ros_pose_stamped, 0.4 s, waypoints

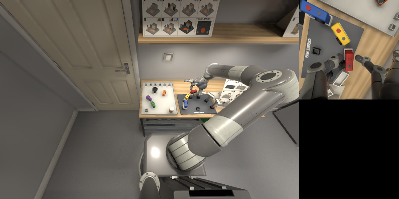R 597 -267 133, 9 14 -99, 95 30 13, 36, tips 0 -31 176, 30 123 158, 0 29 178, -30 124 157. Base. Camera 10 156 890, 55 -1 -84, -1 -100 0
pose: {position: {x: 0.5970, y: -0.2671, z: 0.1329}, orientation: {x: -0.587, y: -0.806, z: -0.083, w: 0.005}}
gripper: {position: 0.0358}
thumb: {thumb_x: 0.0000, thumb_y: -0.0305, thumb_z: 0.1756}
index: {index_x: 0.0303, index_y: 0.1235, index_z: 0.1576}
middle: {middle_x: 0.0000, middle_y: 0.0286, middle_z: 0.1778}
ring: {ring_x: -0.0303, ring_y: 0.1238, ring_z: 0.1575}
base: {forward: 0.0000, left: 0.0000, turn_left: 0.000}

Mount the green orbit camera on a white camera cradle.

pose: {position: {x: 0.5970, y: -0.2621, z: 0.1529}, orientation: {x: -0.584, y: -0.807, z: -0.082, w: -0.002}}
gripper: {position: 0.0361}
thumb: {thumb_x: 0.0000, thumb_y: -0.0302, thumb_z: 0.1755}
index: {index_x: 0.0303, index_y: 0.1239, index_z: 0.1571}
middle: {middle_x: 0.0000, middle_y: 0.0287, middle_z: 0.1778}
ring: {ring_x: -0.0303, ring_y: 0.1250, ring_z: 0.1571}
base: {forward: -0.0002, left: 0.0000, turn_left: 0.000}
